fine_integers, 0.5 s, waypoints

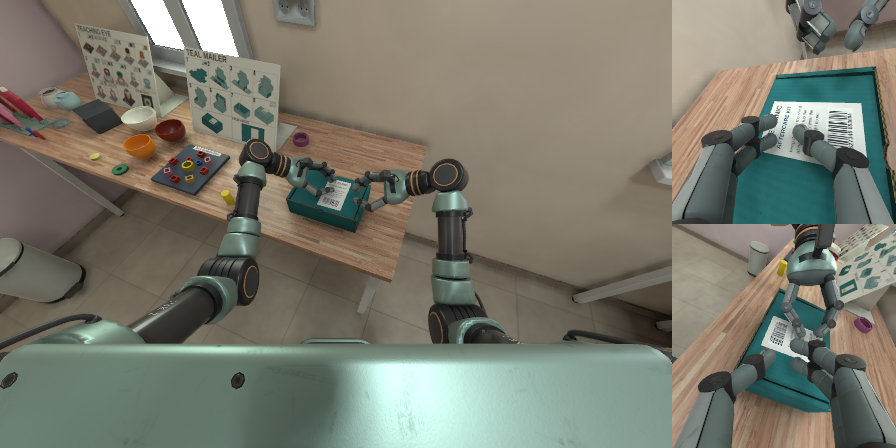R 536 -62 134, 27 79 -55, 93 -6 37, 15, tips 0 -18 146, 12 15 146, -12 14 147. L 613 18 94, 12 -82 -56, -93 10 -36, 16, tips 0 18 147, 12 -15 147, -12 -14 146. Base. Head 0 57. Camera 123 0 623, 54 0 -84, 0 -100 0
53566,-6227,13438,-16497,-18676,-12334,1525,0,-1788,14622,1151,1455,14625,-1152,1439,14659,61259,1840,9377,14512,-19618,11496,1592,0,1814,14667,1151,-1529,14665,-1152,-1445,14640,0,0,0,5,10012

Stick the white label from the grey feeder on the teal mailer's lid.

50175,-13903,18036,-16974,-18418,-12411,1412,0,-1726,14593,1151,1518,14603,-1152,1508,14673,61404,1675,7045,14553,-19638,11517,1475,0,1684,14571,1152,-1507,14592,-1152,-1473,14646,-52,-3,2,0,10012
